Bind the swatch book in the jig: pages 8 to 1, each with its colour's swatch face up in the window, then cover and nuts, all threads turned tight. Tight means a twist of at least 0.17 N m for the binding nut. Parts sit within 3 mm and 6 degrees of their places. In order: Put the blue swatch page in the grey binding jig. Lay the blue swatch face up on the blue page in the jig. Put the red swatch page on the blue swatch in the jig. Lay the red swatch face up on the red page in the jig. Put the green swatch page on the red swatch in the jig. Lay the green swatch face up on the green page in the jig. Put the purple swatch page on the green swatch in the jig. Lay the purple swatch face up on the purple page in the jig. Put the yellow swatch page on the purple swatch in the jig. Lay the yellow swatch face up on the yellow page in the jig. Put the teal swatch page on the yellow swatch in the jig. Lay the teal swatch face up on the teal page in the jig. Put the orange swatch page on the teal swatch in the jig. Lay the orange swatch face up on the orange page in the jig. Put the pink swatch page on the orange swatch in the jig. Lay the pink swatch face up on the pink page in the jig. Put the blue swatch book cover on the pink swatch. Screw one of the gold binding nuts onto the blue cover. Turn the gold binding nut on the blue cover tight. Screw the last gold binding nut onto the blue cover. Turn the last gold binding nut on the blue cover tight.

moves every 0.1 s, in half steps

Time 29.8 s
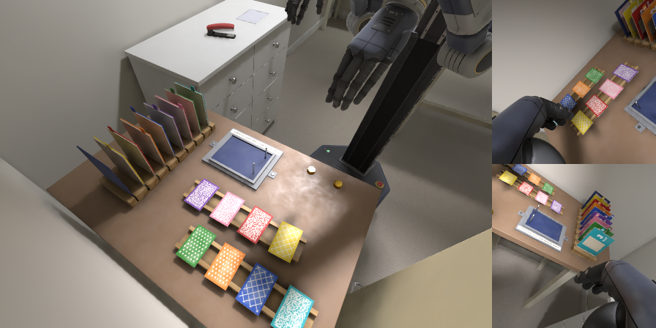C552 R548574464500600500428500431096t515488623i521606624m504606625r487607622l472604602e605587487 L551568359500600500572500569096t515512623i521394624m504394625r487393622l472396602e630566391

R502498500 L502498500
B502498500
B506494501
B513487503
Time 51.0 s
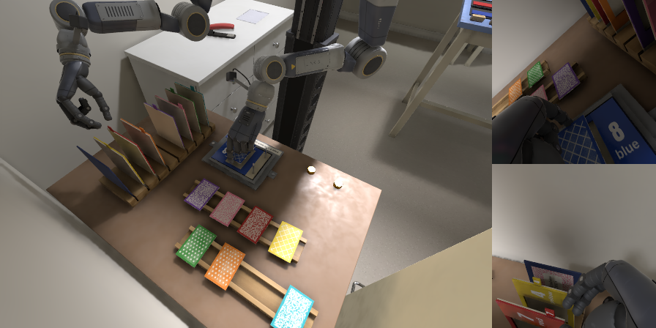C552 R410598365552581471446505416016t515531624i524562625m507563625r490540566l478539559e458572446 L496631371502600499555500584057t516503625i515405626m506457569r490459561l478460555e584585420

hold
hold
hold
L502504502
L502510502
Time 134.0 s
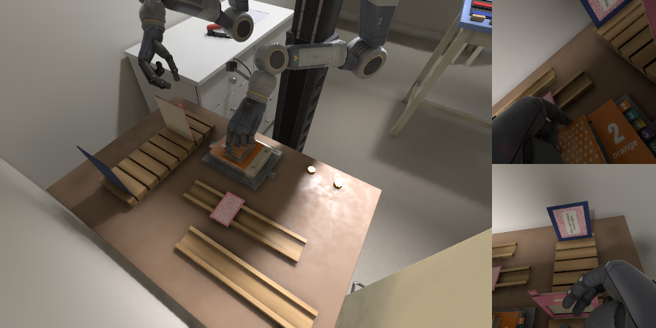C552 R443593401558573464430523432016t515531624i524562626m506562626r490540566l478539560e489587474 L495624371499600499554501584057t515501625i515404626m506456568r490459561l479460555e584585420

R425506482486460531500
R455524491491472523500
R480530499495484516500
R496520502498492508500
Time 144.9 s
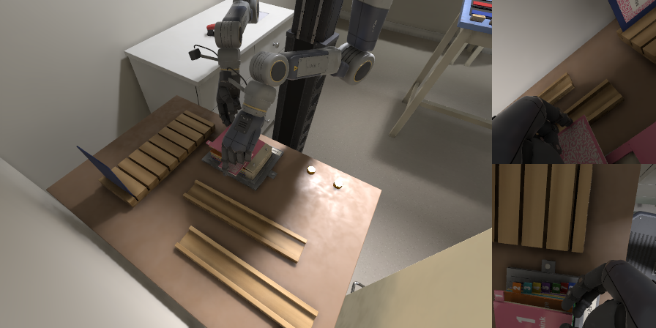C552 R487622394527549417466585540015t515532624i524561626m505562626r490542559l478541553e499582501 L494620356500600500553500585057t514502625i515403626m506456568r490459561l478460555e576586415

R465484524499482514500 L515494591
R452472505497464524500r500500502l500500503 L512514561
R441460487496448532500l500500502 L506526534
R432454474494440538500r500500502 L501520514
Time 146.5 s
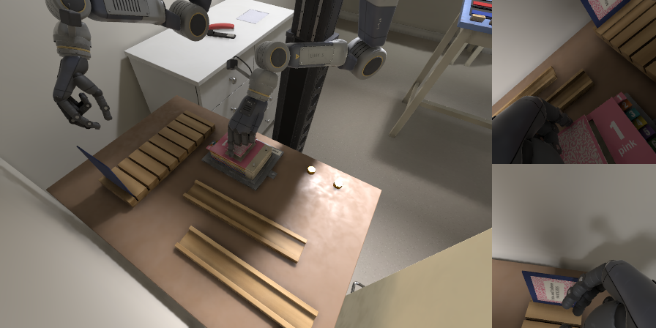C552 R411592357545587478433517428016t515531624i524562626m506562625r490540566l479540559e455569442 L496623371501600500555499583057t514502625i515403626m506456568r490459561l478460555e584585420

R430500436491474521500
R456520461493478518500
R481530483497484514500
R498522496498492508500
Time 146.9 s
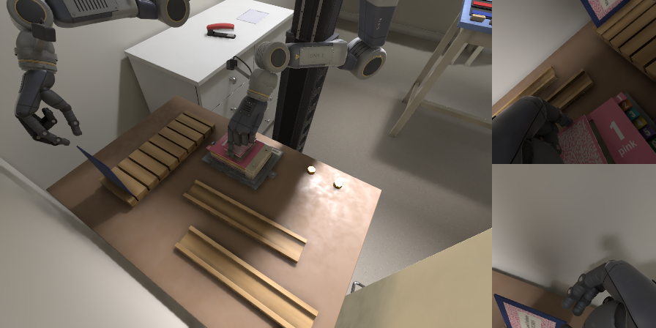C552 R400595347538591482445506416016t515531624i524562626m506562625r490540566l479540559e446558435 L496623371501600500555499583057t514502625i515403626m506456568r490459561l478460555e584585420

hold
hold
hold
hold
hold
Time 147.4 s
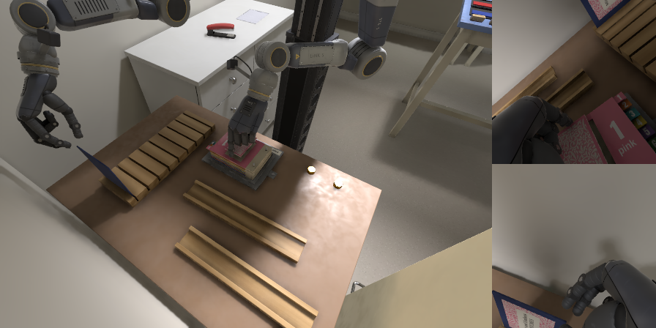C552 R400596347537591482446505416016t515531624i524562626m506562625r490540566l479540559e447558435 L496623371501600501555499583057t514502625i515403626m506456568r490459561l478460555e584585420

R508516498 L500504502
R514532495t500503501i499495500m500497501 L500510502
R518536493t500504501i499494500m500496501 L500512502500498500500
R516530493498500502500t500505500i500494500m500495500 L502510502
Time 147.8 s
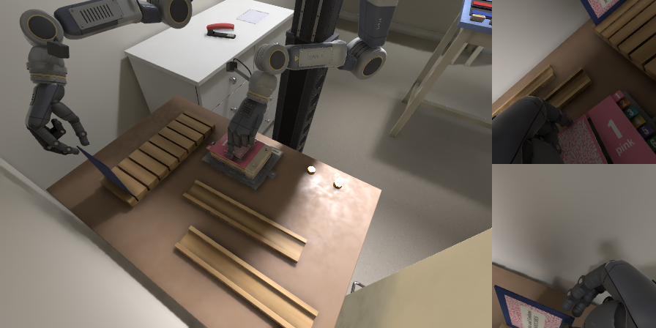C552 R402602346537591482446505416011t515533625i524558626m506560626r490540566l479540559e448559435 L496625371501600501554499584057t514502625i515403626m506456568r490459561l478460555e584585419

R510518497t500506500i500494500m500494500 L500506502t500499500i500501500
R504506502t500506500i500494500m500494500 Lt500501500i500499500
Rt500505500m500494500
Rt500502499m500499499
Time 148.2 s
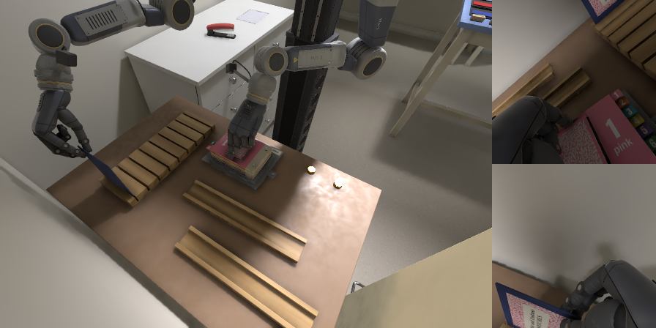C552 R403604345536591481446504416000t515538625i524553626m506554626r490540566l479540559e449560436 L496626371501600501554499584059t514504624i515403626m506456568r490459561l478460555e584585419

Rt501510496i499494497m500496497r500500499l500500499
Rt502519493i498491496m499493496r500500497l500500497
Rt502523490i497489495m499491495
Rt502522491r500500497 Li500499500
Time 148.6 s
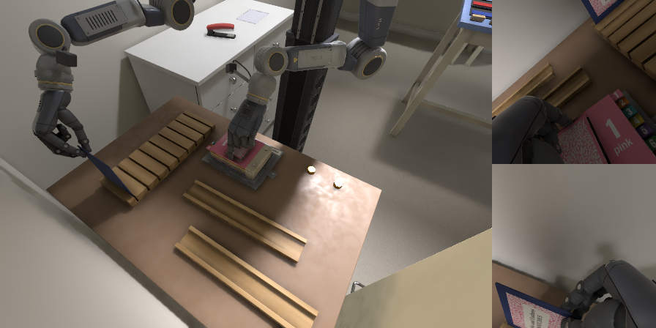C552 R403604345536591481446504416000t515540624i525552626m506553625r490540563l479540557e449560436 L496626371501600501554499584059t514503624i515403626m506456568r490459561l478460555e584585419

Ri496488495r500500497l501501498
Rl501501498
Rr500500497l501501498 Lt500501500
Rl500500498 Lt500503500m500500503r500500502l500500502
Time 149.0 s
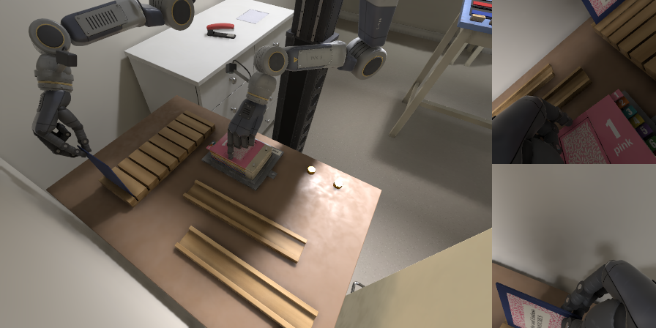C552 R403604345536591481446504416000t515540624i523552626m506553625r490540560l479541554e449560436 L496625371501600501554499584060t514504624i515402626m506456569r490459561l478460555e584585419

Rr500501497l500500498 Li500499500m500500504l501501503
R502496502 Lt501502500m500500504
Rr500501498l500501498 Li500499500m500500503r500500502l500501502
hold
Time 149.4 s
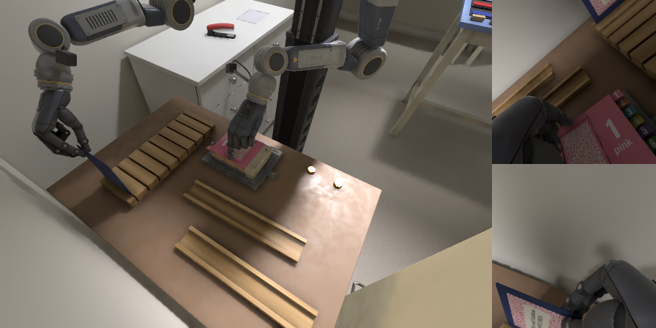C552 R403604345536591481446504416000t515540624i523552626m506553625r490541557l478541552e449560436 L496626371501600501554499584063t515506624i515401626m506457574r490459564l478461559e584585419

Lr500500502l500500501
Rr500501499 Li500499500
R502486500 L506488502r500501501
R502464500 L510466499r500501501
R508444498498500496500m499492496r499501499 L537456490
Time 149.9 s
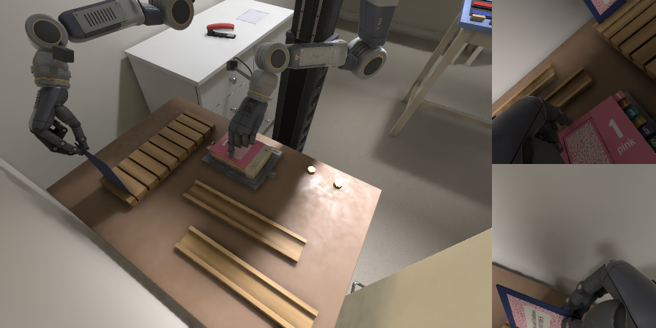C552 R403601345536591481446504416000t515540624i523552626m506553625r490542556l478542551e449560435 L497622371501600501554499584063t515506624i515401626m506456574r490460566l479461559e584585420

R518432497493500490500 L581460477
R540442494486502475500 L612466471
R570470492475502455500 L624468467500500502500
R589500509479512445500 L626468464
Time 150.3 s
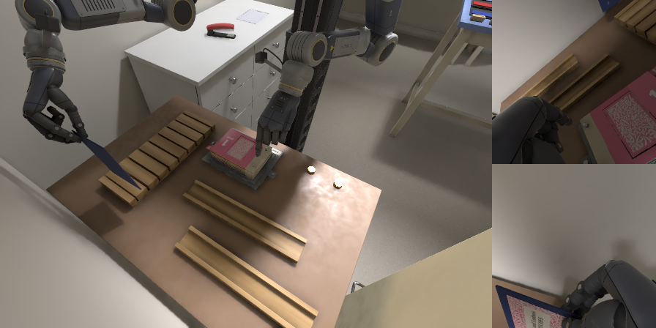C552 R412590343553580471446506416000t515540624i523552626m505553625r490542556l478542551e451562436 L518614365500600501554499584063t515507624i515401626m506456574r490460566l479461559e594580432

R590518537494526440500 L626468464
R588528559508534439500 L624468465
R582534571519536443500 L624468465
R581536577525538442500 L624468465
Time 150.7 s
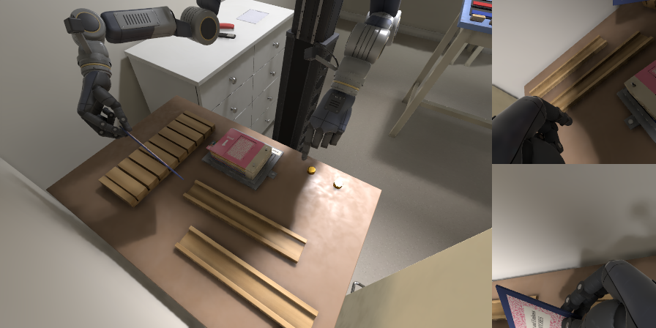C552 R432594353573553457435534432000t515540624i523552626m505553625r490542556l478542551e466576446 L546607356500600501554500584063t515507624i515401626m506456574r490460566l479461559e598574443

R583536579527538442500 L624468467
R581536575525536446500 L620468467
R574534570523534451500 L612470467
R568532566521532453500 L604472468e454540441
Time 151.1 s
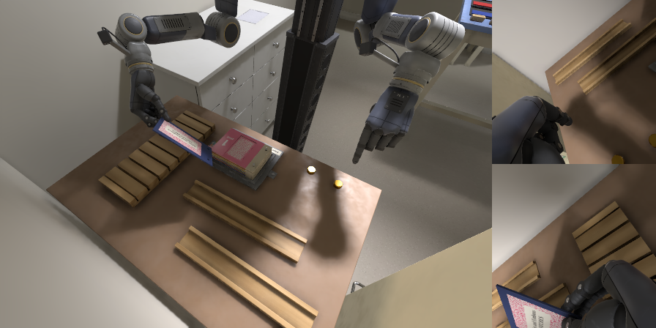C552 R449601369576531443441570460000t515540624i523552626m505553625r490542556l478542551e481585463 L572600349500600501554500584063t515507624i515401626m506456574r490460566l479461559e593577440

R566528560519528455500 L595476474e464536434
R561526556519528457500 L585480479e519510453
R564528558520528459500 L577482481e571484478
R570532566519530457500 L567486482e570476490
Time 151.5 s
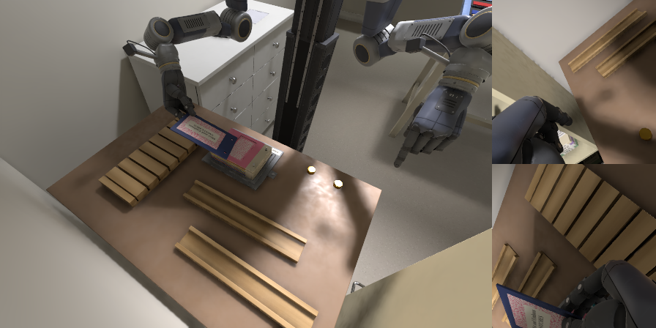C552 R463607381570517430462591484000t515540624i523552626m505553625r490542556l478542551e491587480 L590596343500600501555499584063t515507624i515401626m506456574r490460566l479461559e596580430

R572538566519530455500 L549492487e542484491
R562546558518528459500 L524496495498500500500
R547546545514522467500
R532534532511516475500
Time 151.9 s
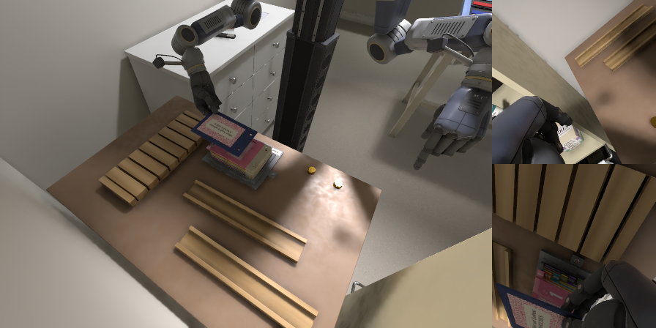C552 R477616393557508418489599502000t515540624i523552626m505553625r490542556l478542551e499583497 L597595341499600500555500584063t515507624i515401626m506456574r490460566l479461559e602577428

R519520519507510486500
R509510510
R502502504500500498500
hold
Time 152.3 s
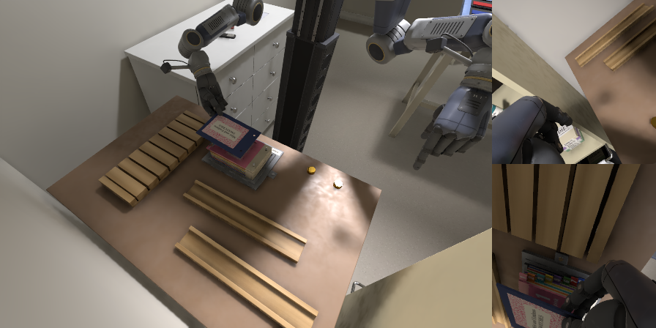C552 R479618396554507416496600505000t515540624i523552626m505553625r490542556l478542551e500582500 L597595341500600500555500584063t515507624i515401626m506456574r490460566l479461559e602577428

Ri497487495m500493497r500501500
hold
hold
R498500502 L498498504
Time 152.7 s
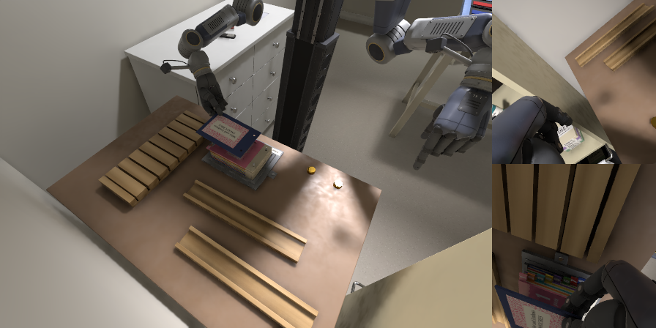C552 R479618396554507416496600505000t514540624i523552626m506553625r490543556l478542551e500582500 L597595341500600500555500584063t515507624i515401626m506456574r490460566l479461559e602577429

hold
hold
R512506493
R527510484500502502500
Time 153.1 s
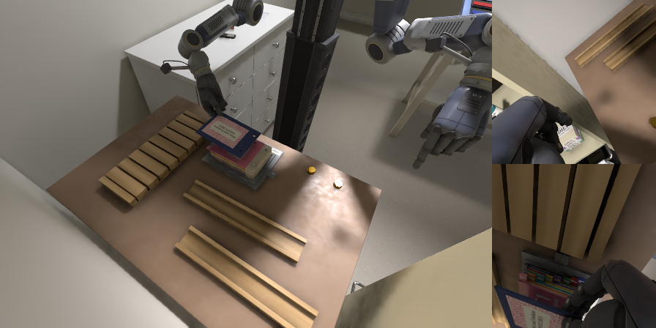C552 R480619395554507416496600505000t514540624i523552626m506553625r490543556l478542551e500582500 L597595342500600500555500584063t515507624i515401626m506456574r490460566l479461559e601578429

R533510480500504502500
R533508480
R529506482
R523502487
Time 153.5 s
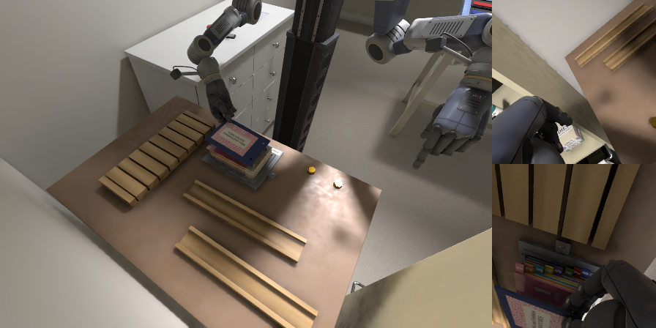C552 R487621390552507415495600506000t514540624i523552626m506553625r490543556l478542551e499582501 L597595341500600500555500584063t515507624i515401626m506456574r490460566l479461559e601578429

R514500493
hold
hold
hold
R500500502
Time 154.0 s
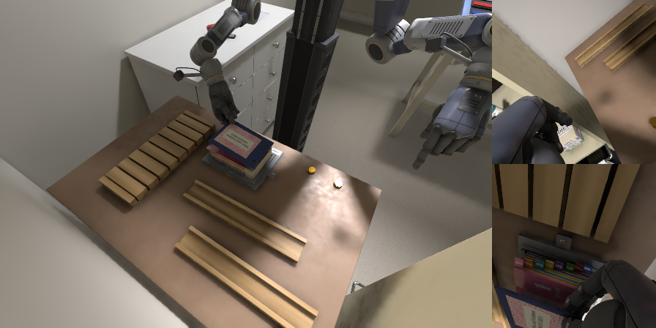C552 R488621389552507415495600506000t514540624i523552626m506553625r490543556l478542551e498582501 L597595341500600500555500584063t515507624i515401626m506456574r490460566l479461559e601578429

R502502502502500500500
R502504502
R500506502
R498510502
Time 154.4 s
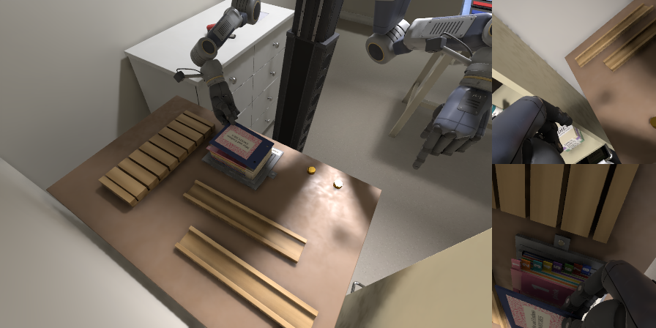C552 R489622389553508415495600507000t514540624i523552626m506553625r490543556l478542551e498582501 L597595342500600500555500584063t515507624i515401626m506456574r490460566l479461559e601578429

R500508502500500502500
R502494500507500512500
R504480498513500519500
R502482498509500515500
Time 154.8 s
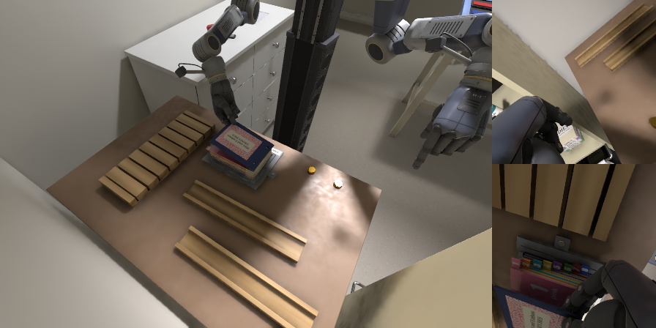C552 R489621389551518416486598513000t514540624i523552626m506553625r490543556l478542551e498582501 L597595341500600500555500584063t515507624i515401626m506456574r490460566l479461559e601578429

hold
hold
hold
hold
R498498502502502500500
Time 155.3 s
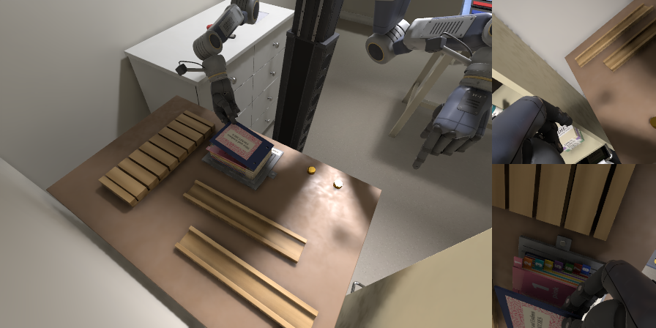C552 R489621389551519416485598513000t514540624i523552626m506553625r490543556l478542551e497582501 L597595342500600500555500584063t515507624i515401626m506456574r490460566l479461559e601578429

R498500502
hold
R500502502
R500500502502500502500
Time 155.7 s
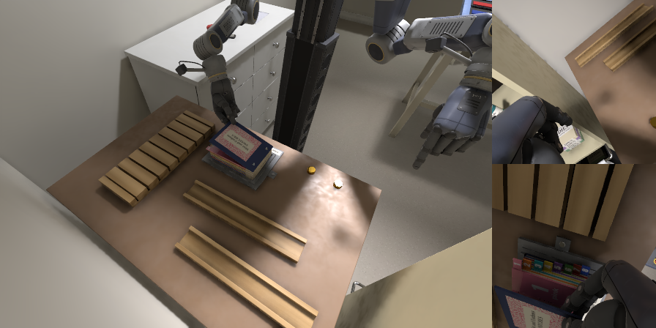C552 R489621389550520416485598514000t514540624i523552626m506553625r490543556l478542551e497582501 L597595341500600500555500584063t515507624i515401626m506456574r490460566l479461559e601578429

R500498502502500506500
R502496500502500506500
hold
hold
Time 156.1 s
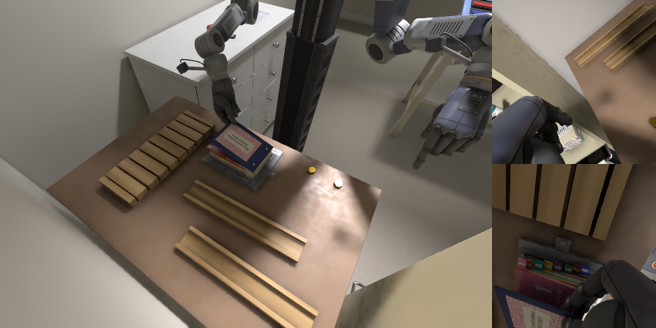C552 R489621389550523416482597516000t514540624i523552626m506553625r490543556l478542551e497583501 L597595341500600500555500584063t515507624i515401626m506456574r490460566l479461559e601578429

hold
R500496502506500504500t501511496i499493497m500497498
R500494502515500509500t501500500i500499500m500499500
R500494502517502511500t500498500i500502500m500501500
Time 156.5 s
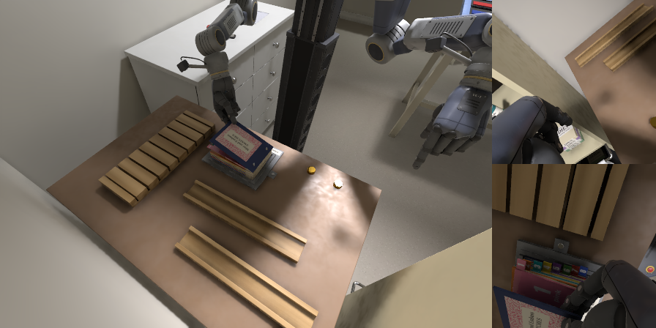C552 R489620389548531418478595523000t515538625i524553626m506554626r490543556l478542551e496583499 L597595342500600500555500584063t515507624i515401626m506456574r490460566l479461559e601578429

R498496504519502511500t500498500i500503500m500503500
R496500508523502515500t500497499i500506500m500504499
R495504514525502517500t500493500i501511500m500508500r500499502l500499501
R488502527519502511500t500493500i500509498r500500504l500499504
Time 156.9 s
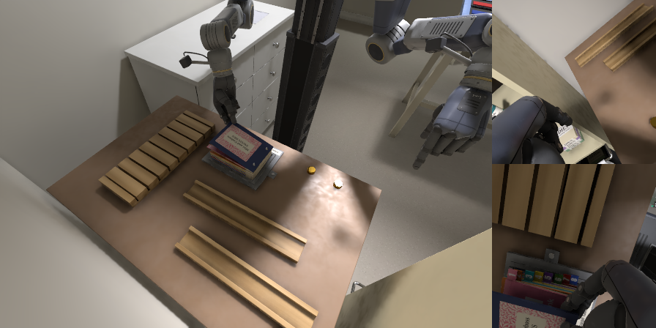C552 R488621391543549424468587538012t514532624i523558627m506560625r490542557l478541552e493585495 L597595341500600500555500584063t515507624i515401626m506456574r490460566l479461559e601578429

R482498535510500507500t500498500i500505498m500502500r500498505l500499503
R486488533502490508500t501493500i500509499m500507500r500499503l501499505
R497478522495478512500t501493500i500510500m500509500r500497504l501499504
R524474503483460521500r500498504l501499504
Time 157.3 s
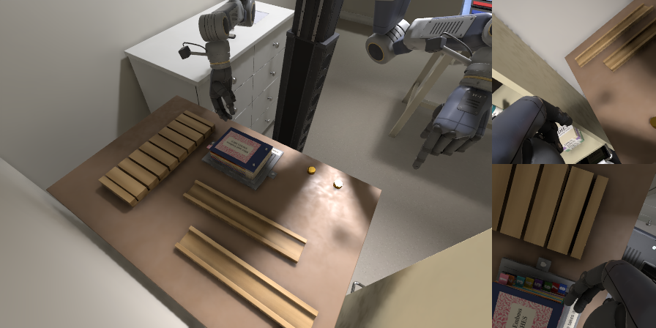C552 R487618397547553429457584534029t515525625i523569625m506568625r490540563l479539558e494584498 L597595342500600500555500584063t515507624i515401626m506456574r490460566l479461559e601578429

R551478485472444530500i500504500l500500502
R575490475460434534500r500500502l500500501
R591498473452428535500l500500501e478490537
R598502470448424537500r500501501
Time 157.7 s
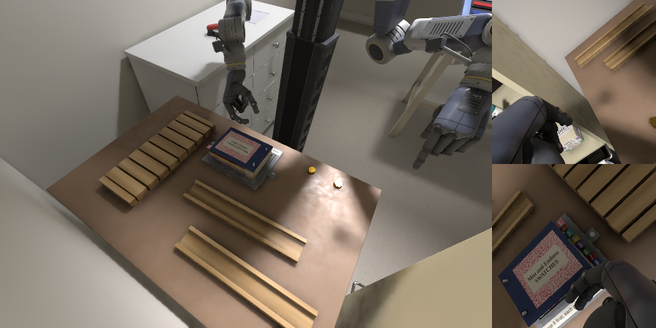C552 R505616392567548444432571479033t515523624i523571625m506571625r490540565l478539559e492582504 L597595341500600500555500584063t515507624i515401626m506456574r490460566l479461559e602578429

R598504468448422539500
R598506460452422541500
R601508448459422547500
R604510434467422554500
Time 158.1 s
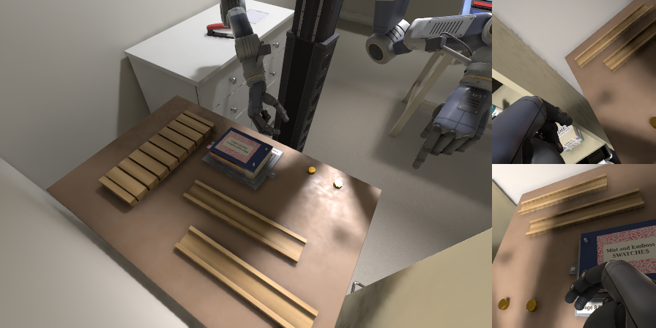C552 R527618383576558471446532422033t515523625i523571625m506571625r490540566l478539560e486584498 L597595342500600500555500584063t515507624i515401626m506456574r490460566l479461559e602578429

R604512424476424560500
R603514412484430567500
R603518406488434573500
R597518408492440571500
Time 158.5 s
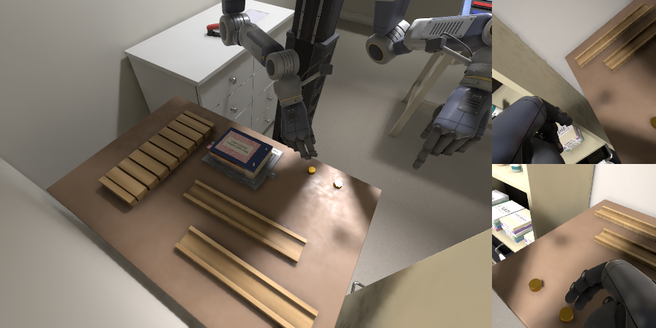C552 R549624364546589497486504401033t515523625i523571625m506571625r490540566l478539560e489586466 L597595341500600500555500584063t515507624i515401626m506456574r490460566l479461559e602578429

R589518415494444568500
R578518427492452561500
R567518440493458549500
R548520461494468532500
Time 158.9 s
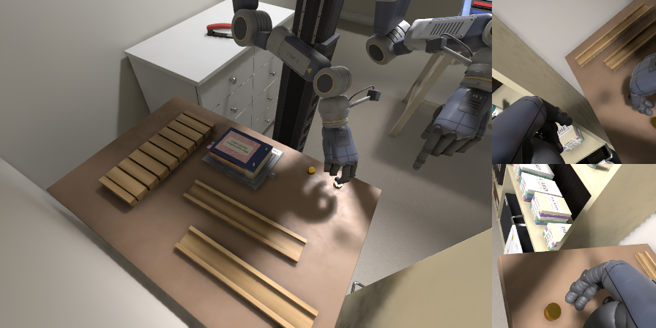C552 R564629349506600502522501402033t515523625i523571625m506571625r490540566l478539560e502573436 L597595341500600500555500584063t515507624i515401626m506456574r490460566l479461559e601578429

R529518478495478518500
R512514493496488508500
R504504500
hold
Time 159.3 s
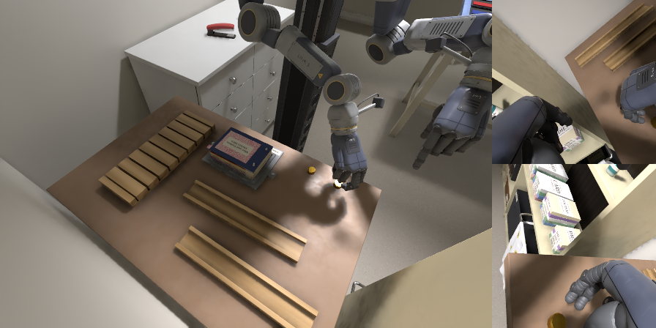C552 R567631347500600500529500404033t515523625i523571625m506571625r490540566l478539560e507567431 L597595341500600500555500584063t515507624i515401626m506456574r490460566l479461559e601578429

hold
R498514502
R498528502
R498532504
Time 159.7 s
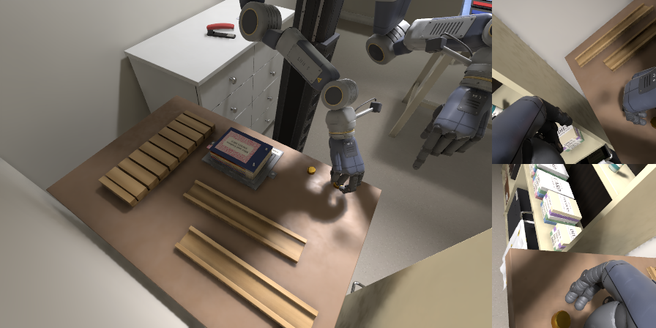C552 R566635347500600500529500404033t515523625i523571625m506571625r490540566l478539560e508567431 L597595341500600500555500584063t515507624i515401626m506456574r490460566l479461559e601578429

R498528504
R498516504
hold
hold
Rt500505500i500497500m500496500
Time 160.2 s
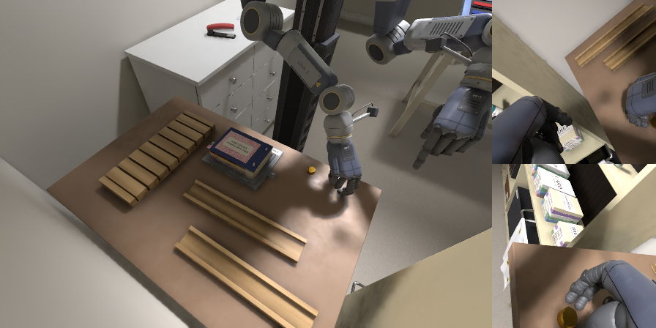C552 R566639347500600500529500404033t515523625i523571625m506570625r490540566l478539560e509566430 L597595341500600500555500584063t515507624i515401626m506456574r490460566l479461559e601578429

Ri500496500m500495500
Rt500505500m500495500
Rt500505500i500496500m500495500
Rt500505500i501496500m500495500
